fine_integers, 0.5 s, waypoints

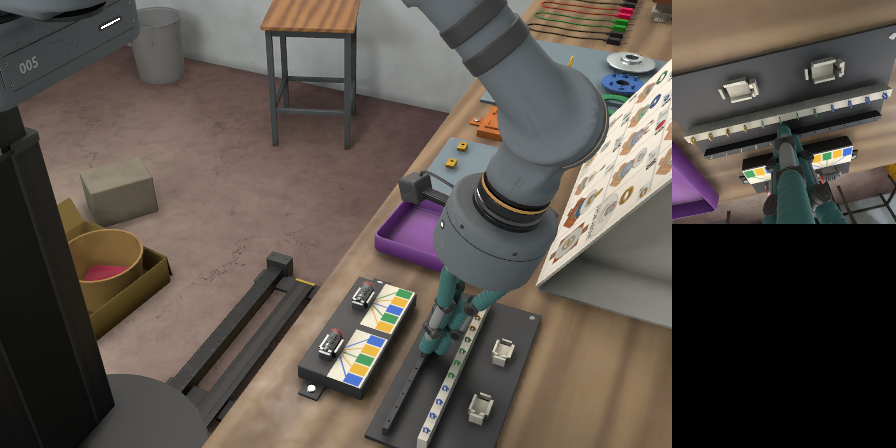R 616 16 828, -26 0 -97, 48 -86 -13, 2. Camera 760 -522 1391, -35 72 -60, 90 43 -1
61574,1586,82753,-29412,-7918,3908,232

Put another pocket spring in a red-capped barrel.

60538,1881,84036,-29395,-7938,3886,0
